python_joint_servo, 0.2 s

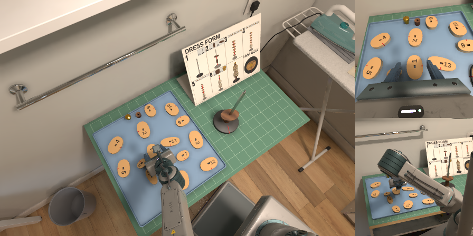R joints -57 52 -56 120 -47 -18 -86, 627 62 64, 66 -18 -73, -27 -96 -1, 67. Torso joints 507. Camera 432 135 893, 26 -29 -92, -74 -68 1
arm.servo_j([-1.002, 0.906, -0.984, 2.088, -0.823, -0.312, -1.500])
arm.gripper.move(0.067)
torso.move(0.507)

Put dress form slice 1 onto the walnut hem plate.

arm.servo_j([-0.985, 0.961, -0.973, 2.064, -0.790, -0.331, -1.493])
